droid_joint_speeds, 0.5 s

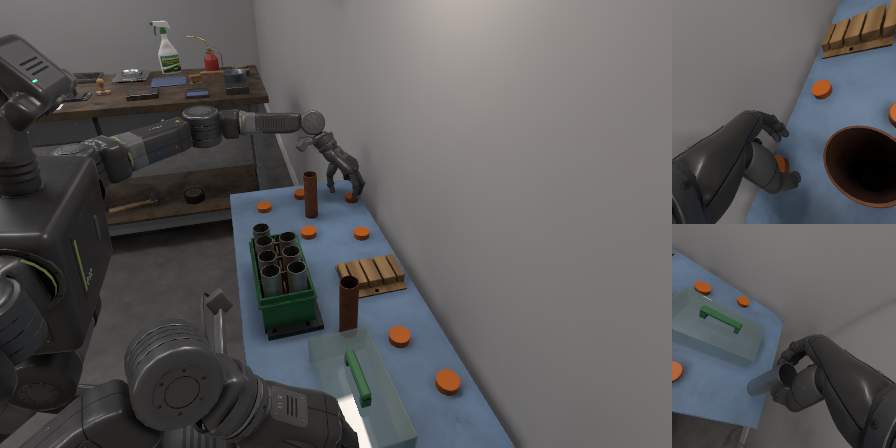R joints 100 93 -70 119 -101 79 -145, 423 -441 177, 0 0 -100, 99 -16 0, 31, tips 16 25 124, 24 71 125, 6 72 125, -10 41 58, -22 41 53. L joints 98 42 -93 50 114 -57 -39, 686 327 56, 1 0 -100, -77 64 -1, 57, tips 15 -11 124, 24 -82 125, 6 -83 125, -10 -40 66, -21 -39 60. Torso joints 191. Base. Camera 398 -667 659, 21 79 -57, 97 -26 0

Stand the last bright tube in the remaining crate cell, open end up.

[0.42, -0.50, -0.01, 0.04, 0.20, 0.35, 0.18, 0.84, 0.000, 0.000, 0.000, 0.000, 0.000, 0.000, 0.000, 0.000, 0.000, 0.000, 0.000, 0.000, 0.000, 0.001, -0.003, 0.00, 0.00, -0.01, 0.00, 0.00, 0.00, 0.00, 0.40, 0.000, 0.000, 0.000, 0.000, 0.000, 0.000, 0.000, 0.000, 0.000, 0.000, 0.000, 0.000, 0.000, 0.000, 0.000, 0.000, 0.000, 0.000, 0.000]
